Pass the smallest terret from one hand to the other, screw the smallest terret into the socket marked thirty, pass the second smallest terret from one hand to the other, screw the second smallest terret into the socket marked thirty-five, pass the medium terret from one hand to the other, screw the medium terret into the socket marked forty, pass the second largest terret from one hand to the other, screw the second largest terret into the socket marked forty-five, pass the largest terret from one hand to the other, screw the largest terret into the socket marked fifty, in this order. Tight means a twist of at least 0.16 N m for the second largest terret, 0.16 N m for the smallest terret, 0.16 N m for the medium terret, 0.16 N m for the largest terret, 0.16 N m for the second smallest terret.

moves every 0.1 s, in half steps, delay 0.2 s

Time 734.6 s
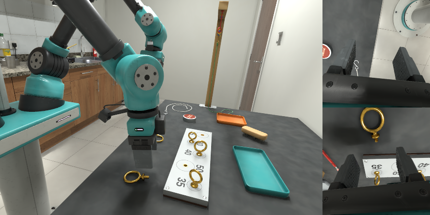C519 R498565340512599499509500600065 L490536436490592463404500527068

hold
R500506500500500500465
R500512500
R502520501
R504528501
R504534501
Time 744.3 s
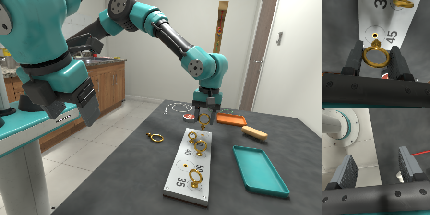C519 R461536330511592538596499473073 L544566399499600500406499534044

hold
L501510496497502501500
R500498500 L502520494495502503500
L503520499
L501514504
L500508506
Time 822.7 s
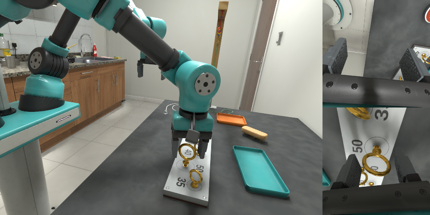C519 R524568351500600500401500487060 L493536445500600500596500473094

R499494502500404500500
R500494500501404498500
R500494500501404498500
R500494500500404500500
R500494500500404500500
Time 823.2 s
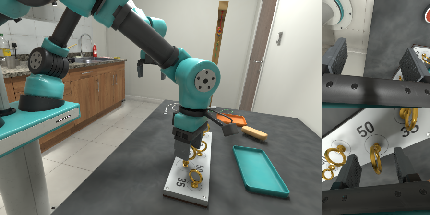C519 R524566351500600500451501413060 L493536445500600500596500473094

R499494502500404500500
R499494502500404500500
R500494500500402500500
R499494497501404498500
R498496499501404498500
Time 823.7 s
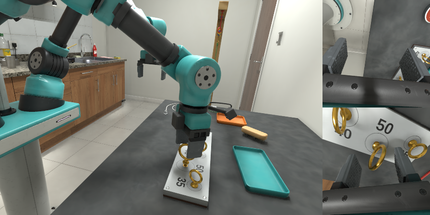C519 R524564352500600500540500408060 L493536445500600500596500473094

R500500500500404500500
R502502501500402500500
R500500500500402500500
R500500500500404500500
R500500500500406500500
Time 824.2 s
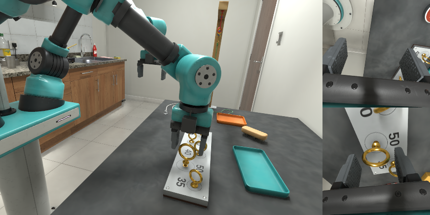C519 R524564352500600500597500477060 L493536445500600500596500473094

R500500500501404498500
R500500500501408498460
R500500500500440500460
R500500500500472500460
R500500500500490500460
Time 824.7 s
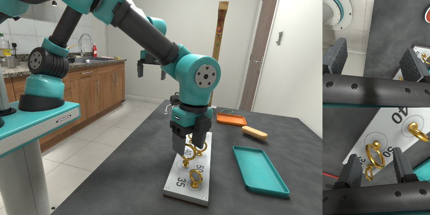C519 R524564352500600500580500560051 L493536445500600500596500473094

R500500500500498500462
hold
hold
R500500500
hold
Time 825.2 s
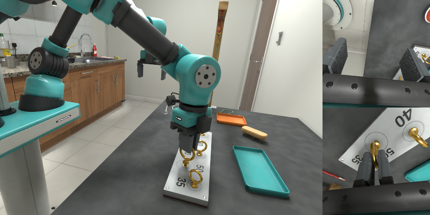C519 R523564352500600500575500566007 L493536445500600500596500473094

hold
R500500500500542500500
R500500500500586500500
R500500500500600500500
R500500500500602500500
R500500500499602502500
